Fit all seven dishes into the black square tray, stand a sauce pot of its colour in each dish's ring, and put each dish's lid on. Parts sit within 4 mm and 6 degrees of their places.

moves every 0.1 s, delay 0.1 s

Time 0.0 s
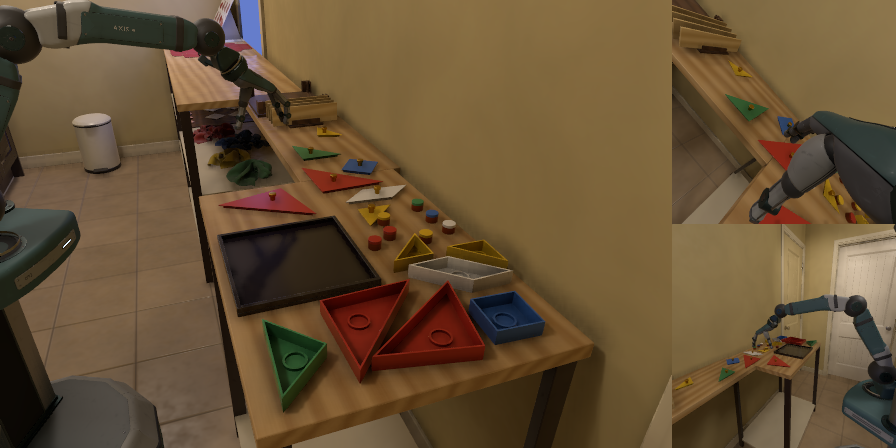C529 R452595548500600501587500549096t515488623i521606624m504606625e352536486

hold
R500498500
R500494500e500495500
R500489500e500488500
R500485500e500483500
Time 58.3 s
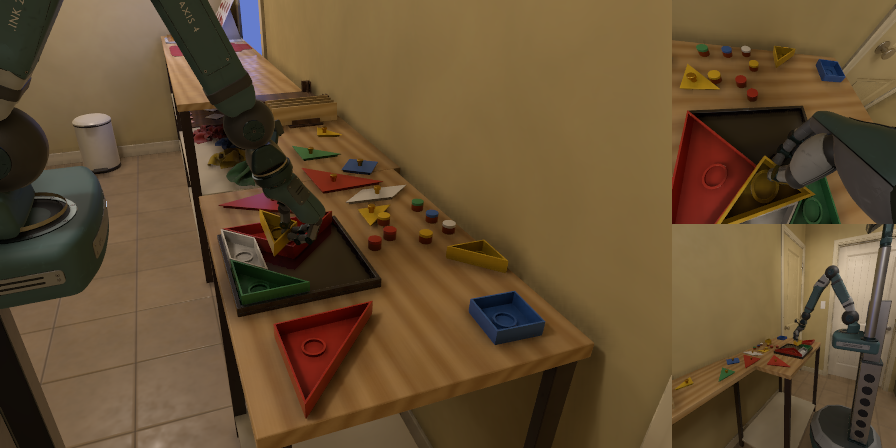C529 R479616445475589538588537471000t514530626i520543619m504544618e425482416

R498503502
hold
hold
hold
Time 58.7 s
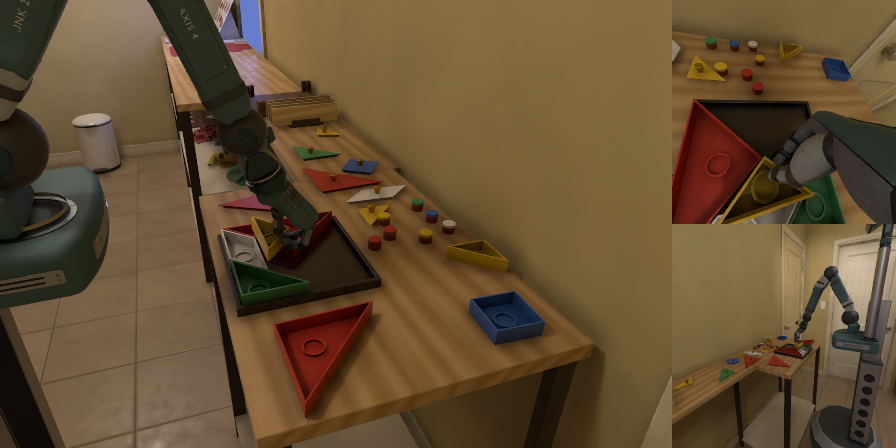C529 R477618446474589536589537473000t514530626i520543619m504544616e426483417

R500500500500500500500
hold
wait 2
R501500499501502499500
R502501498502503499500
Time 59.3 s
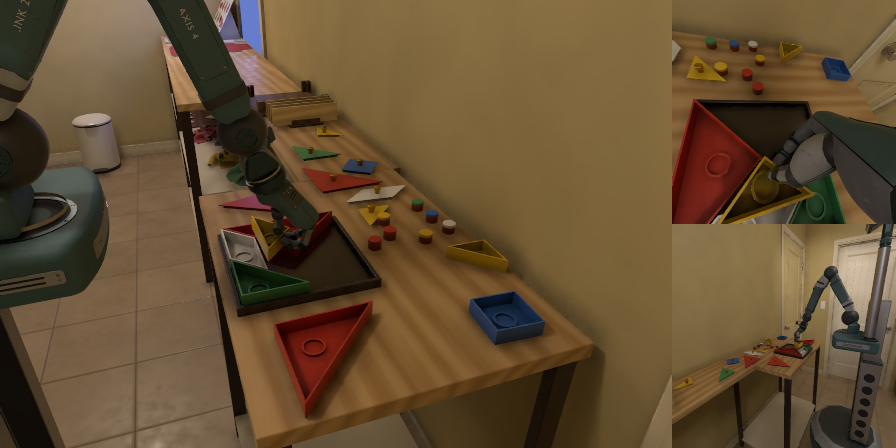C529 R477618446475589537589537473000t514530626i520543619m504544616e427483417

R503502498502504499500
R503502498502504498500
R502503497502503498500
R502506497501503498500
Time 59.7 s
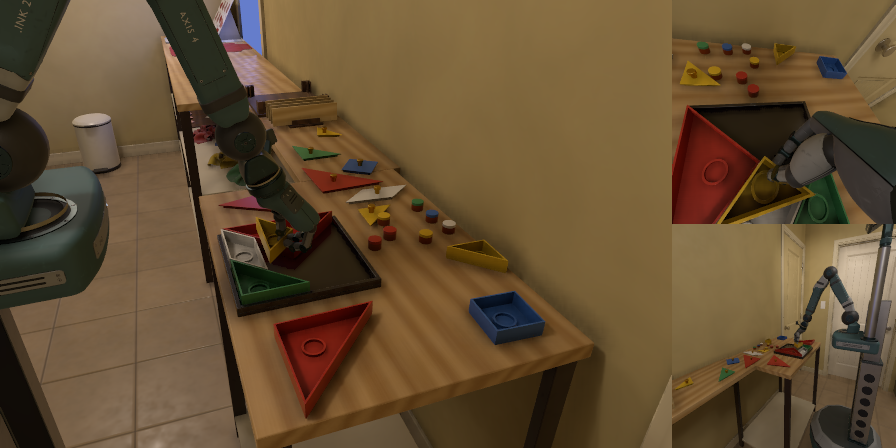C529 R479619445479589541588535469000t514530626i520543619m504544616e428483416

R501510499
R500513500
R500513500500500500500
R500513500
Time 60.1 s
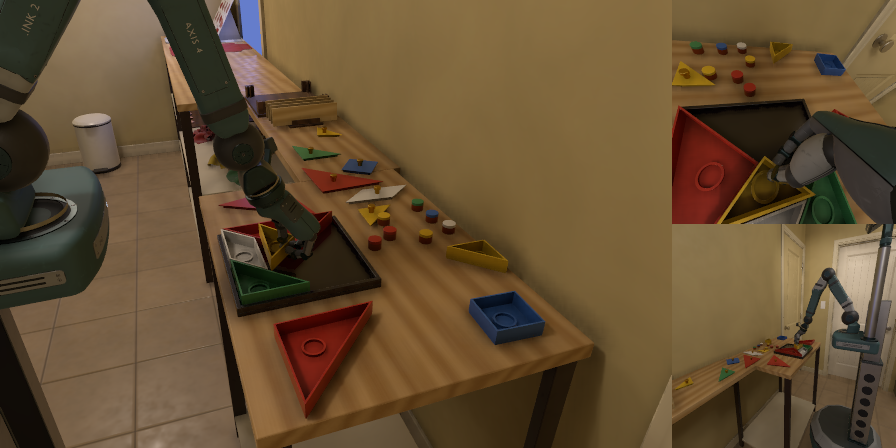C529 R479623444481589542588535467000t514530626i520543619m504544616e431486418

R498510501
R496506502500499500500
R496506502
R498506501
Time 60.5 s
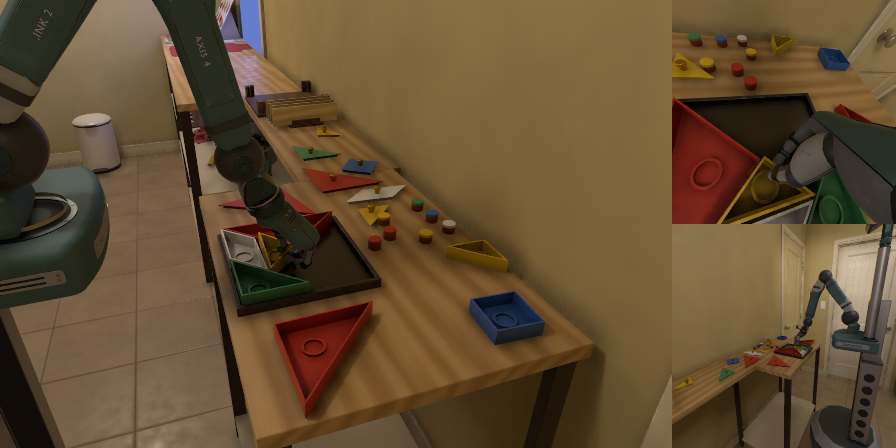C529 R478627445480589542588535468000t514530626i520543619m504544616e435488419

hold
R500501500
hold
hold
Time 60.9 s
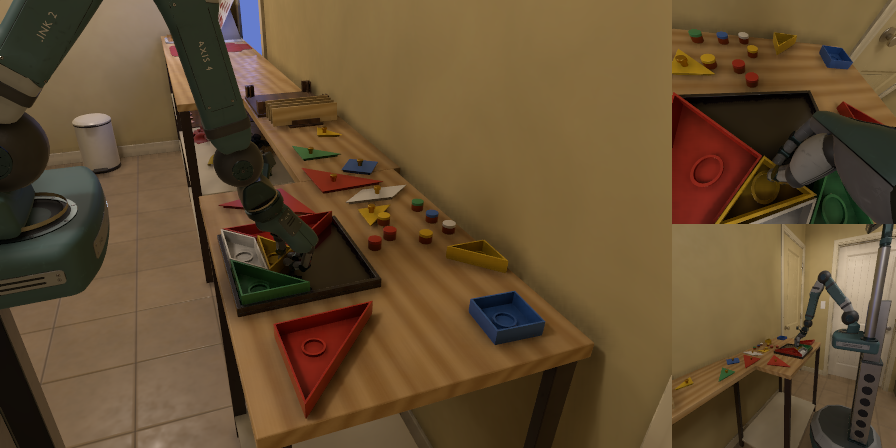C529 R478629445480589542588535468000t514530626i520543619m504544616e436489420

Rt501487499i500504503m498505505
Rt504485499m498507506
Rt506484499i500505503
Rt501484498i500502501m500501501
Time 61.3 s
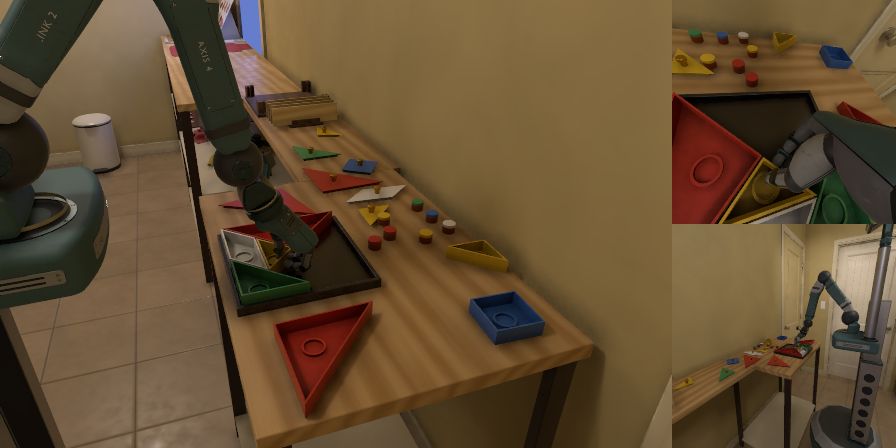C529 R478629445480589542588535468014t516519625i519546621m503549620e437489420

Rt498493499i501501500m501499499
Rt496501500m502498499
Rt498506500
hold
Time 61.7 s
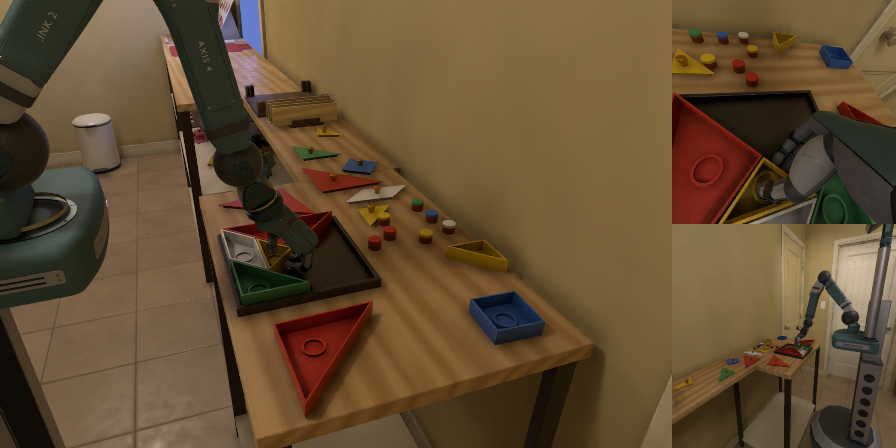C529 R478629445480589542588535468023t516510624i520547621m503549620e437489420

Rt500503500
Rt500502500
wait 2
R500490500
R502479499
